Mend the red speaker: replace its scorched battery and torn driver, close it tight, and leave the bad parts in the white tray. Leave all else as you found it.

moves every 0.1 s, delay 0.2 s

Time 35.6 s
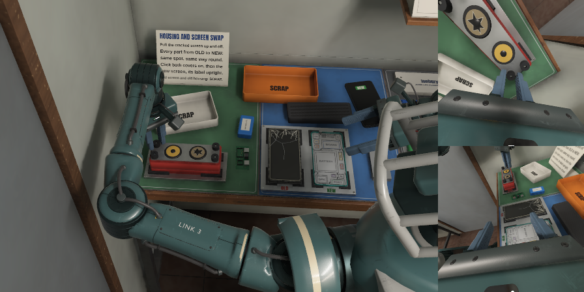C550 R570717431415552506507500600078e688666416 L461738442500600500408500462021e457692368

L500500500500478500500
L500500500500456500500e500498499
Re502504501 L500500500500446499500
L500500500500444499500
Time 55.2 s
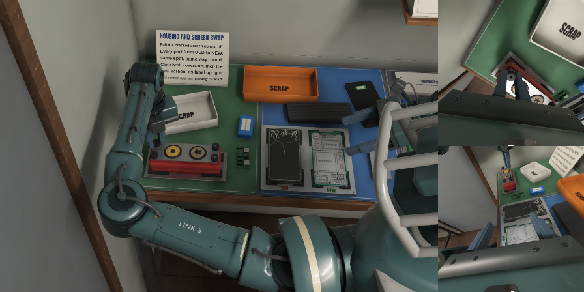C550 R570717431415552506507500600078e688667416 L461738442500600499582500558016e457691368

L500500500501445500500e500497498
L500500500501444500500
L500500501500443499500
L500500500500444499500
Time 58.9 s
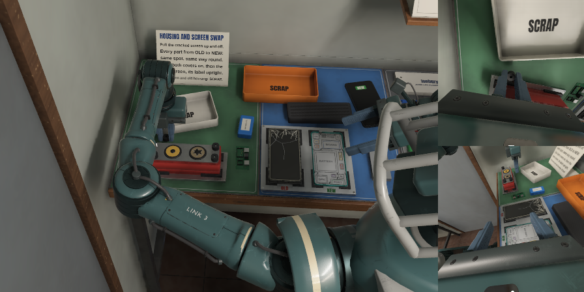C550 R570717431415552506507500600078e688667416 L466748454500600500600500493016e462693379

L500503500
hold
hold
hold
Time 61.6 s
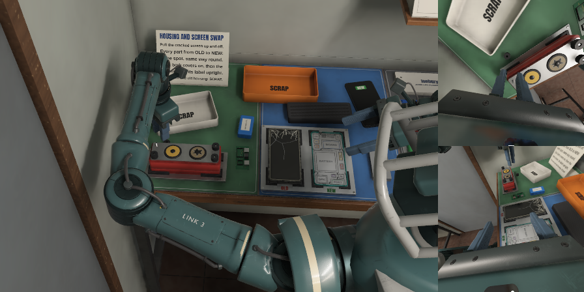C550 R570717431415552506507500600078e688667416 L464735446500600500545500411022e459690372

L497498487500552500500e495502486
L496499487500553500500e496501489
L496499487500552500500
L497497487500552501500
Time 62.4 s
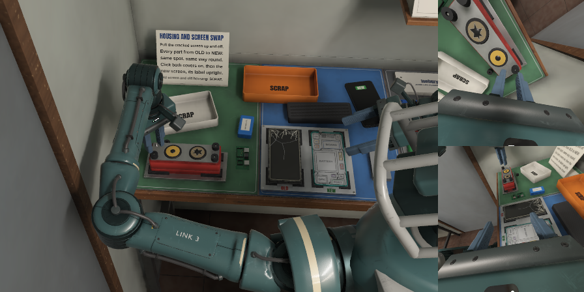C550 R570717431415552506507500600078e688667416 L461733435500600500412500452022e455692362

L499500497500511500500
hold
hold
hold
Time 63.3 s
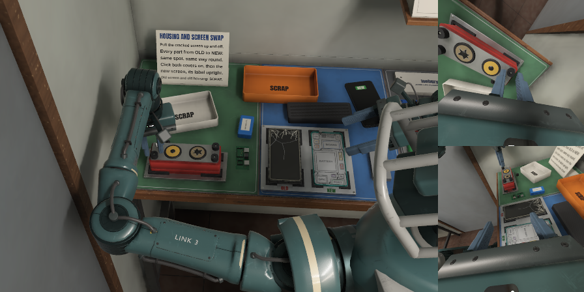C550 R570717431415552506507500600078e688667416 L461735434500600500404500473022e455693360

L500506500
hold
L499501500
L500500501500500500478
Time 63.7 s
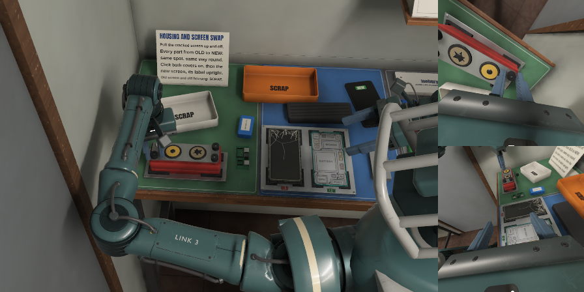C550 R570717431415552506507500600078e688667416 L461739434500600500404500474022e455693359

hold
L500500500
hold
hold
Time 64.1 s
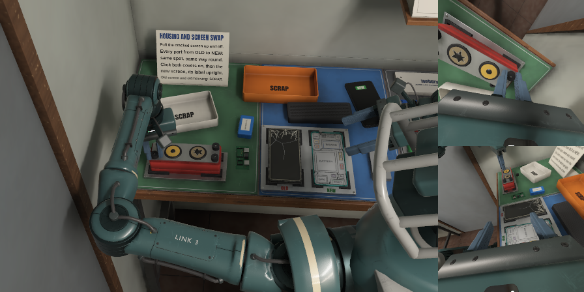C550 R570717431415552506507500600078e688667416 L461739434500600500404500474016e455693360

hold
L500500500500477500500
L500500500500454500500
L500500500500445500500
L500500500501444500500
L500500500501444500500e500497500
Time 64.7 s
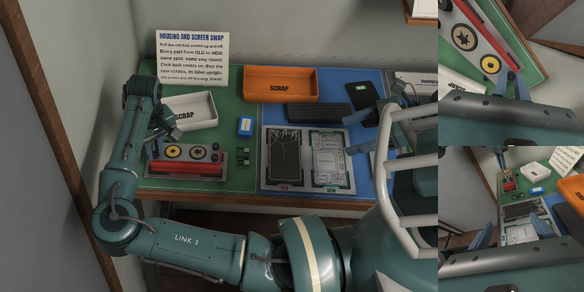C550 R570717431415552506507500600078e688667416 L461739434500600500431500427016e455694360

L500500500500444500500
L500500500500444500500
L500500500501445500500
L500500500501444500500
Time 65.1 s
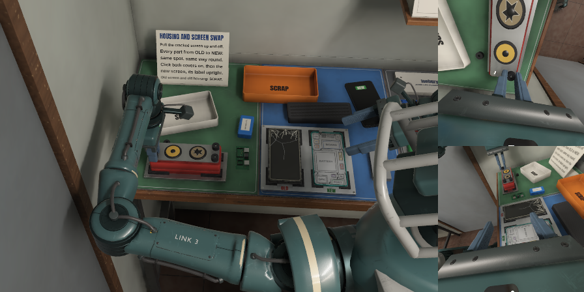C550 R570717431415552506507500600078e688667416 L461739434500600499508499400016e455693360

L500500500501444500500e500497499
L500500501501444500500
L500500501501444500500
L500500500500444500500
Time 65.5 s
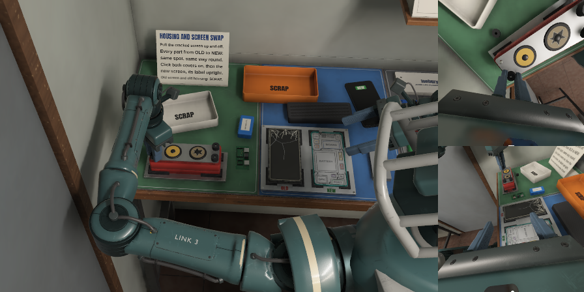C550 R570717431415552506507500600078e688667416 L461738434500600500579500439016e455693359

L500500500500445500500
L500500500501444500500
L500500500501444500500e500496498
L500500500500444500500
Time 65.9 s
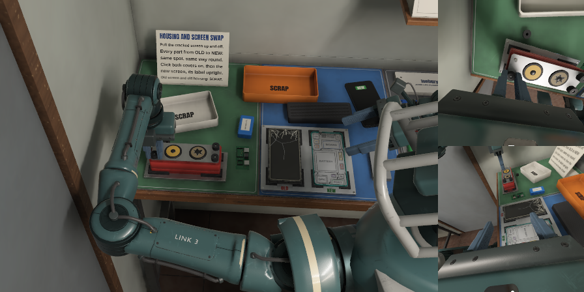C550 R570717431415552506507500600078e688667416 L461738434500600500598500518016e455693360

L500500500500444500500
L500500500501444500500
L500500500501444500500
L499500500500445500500
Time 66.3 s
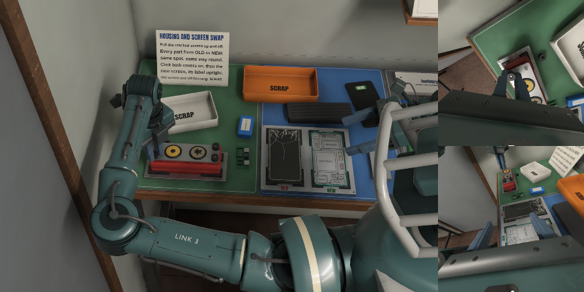C550 R570717431415552506507500600078e688667416 L461738434500600500552500585016e455693359

L499500500500445500500e500498499
L500500500500444500500
L500500500501444500500
L500500500501444500500
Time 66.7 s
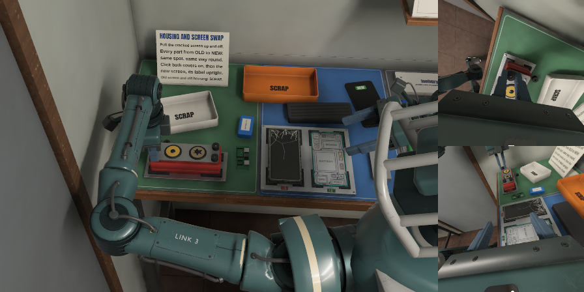C550 R570717431414552506507500600078e688667416 L461738434500600499472501596016e455692360

L500500500500448500500e500498498
L500500500500467500500
hold
hold
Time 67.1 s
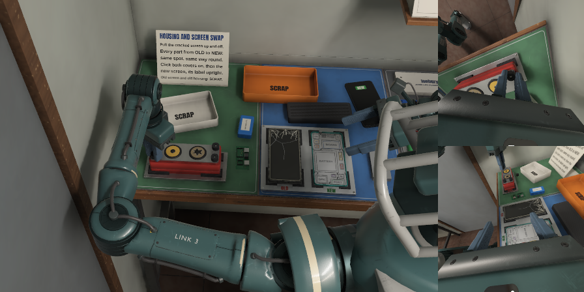C550 R570717431415552506507500600078e688667417 L461738434500600500417500556016e455692359

hold
L500500500500523500510
L500500500500546500505
L500500500500555501500
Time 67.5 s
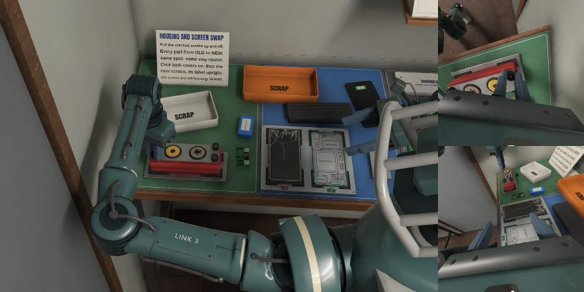C550 R570717431415552506507500600078e688667417 L461738434500600500424501565017e455692360

L500500500500556501500e500500499
L500500500500556500500
L500500500500556500500
L500500500500556500500e500499500
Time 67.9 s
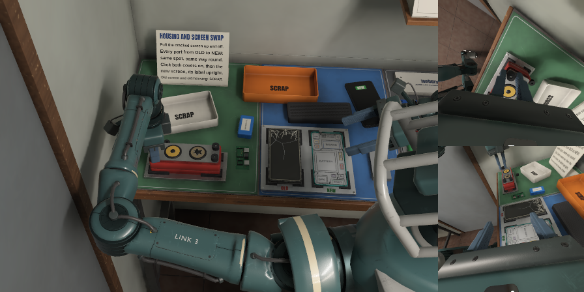C550 R570717431415552506507500600078e688667416 L461738434500600500497500600021e455693359

L500500500500556500500
L500500500500556500500
L500501500499555500500
L500500500500556501500e500499500
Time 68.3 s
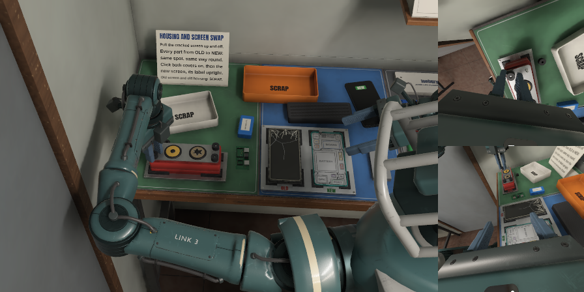C550 R570717431415552506507500600078e688667416 L461738434500600500572500569021e455693359

L500500500500556501500
L500500500500556500500
L500500500499556500500
L500500500500556500500e500499499
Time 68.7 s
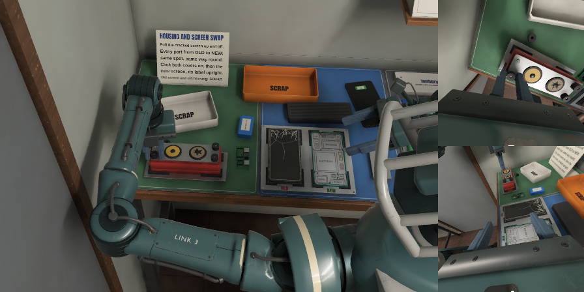C550 R570717431415552506507500600078e688666417 L461738434500600500600500492021e454693359

L500500500500556500500
L500500500500555501500
L500500500500555501500
L500500500500556500500
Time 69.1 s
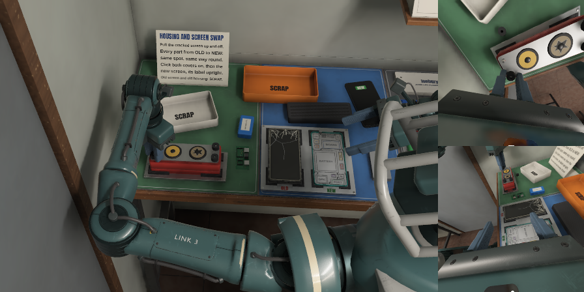C550 R570717431415552506507500600078e688666417 L461738434500600500561500421021e454693359

L500500500500556500500e500499499
L500500500500555501500
L500499500500556501500
L500500500500556500500
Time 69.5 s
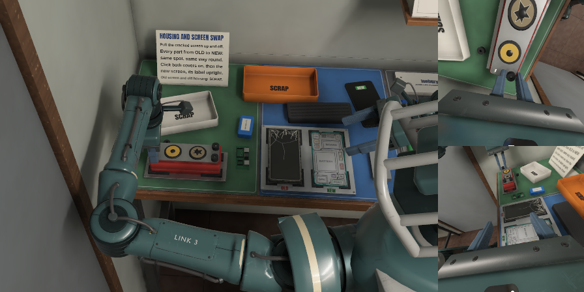C550 R570717431415552506507500600078e688666417 L461738434500600500483500401021e454693359

L500500500500556500500e500499499
L500500500500556501500
L500500500500552501500
L500500500500533500500
